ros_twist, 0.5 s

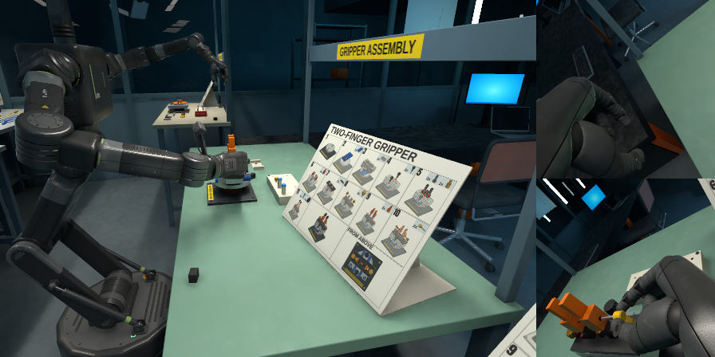R 500 -295 151, 6 97 -25, 100 -6 0, 1, tips 16 35 124, 17 57 126, 6 45 63, -10 43 56, -22 42 51. L 510 424 327, 0 1 -100, -100 0 0, 17, tips 15 -24 124, 16 -69 126, 7 -43 74, -10 -40 66, -21 -39 60. Base. Camera 422 -1213 429, 19 92 -35, 98 -20 0

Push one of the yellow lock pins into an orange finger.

right_twist: {linear: {x: 0.000, y: 0.015, z: -0.002}, angular: {x: 0.00, y: 0.00, z: -0.01}}
right_gripper: {position: 0.000}
right_thumb: {thumb_x: 0.000, thumb_y: 0.000, thumb_z: 0.000}
right_index: {index_x: 0.000, index_y: 0.000, index_z: 0.000}
right_middle: {middle_x: 0.000, middle_y: 0.000, middle_z: 0.000}
right_ring: {ring_x: 0.000, ring_y: 0.000, ring_z: 0.000}
right_little: {little_x: 0.000, little_y: 0.000, little_z: 0.000}
left_twist: {linear: {x: 0.000, y: 0.000, z: 0.000}, angular: {x: 0.00, y: 0.00, z: 0.00}}
left_gripper: {position: 0.017}
left_thumb: {thumb_x: 0.000, thumb_y: 0.000, thumb_z: 0.000}
left_index: {index_x: 0.000, index_y: 0.000, index_z: 0.000}
left_middle: {middle_x: 0.000, middle_y: 0.000, middle_z: 0.000}
left_ring: {ring_x: 0.000, ring_y: 0.000, ring_z: 0.000}
left_little: {little_x: 0.000, little_y: 0.000, little_z: 0.000}
cmd_vel: {linear: {x: 0.000, y: 0.000}, angular: {z: 0.000}}
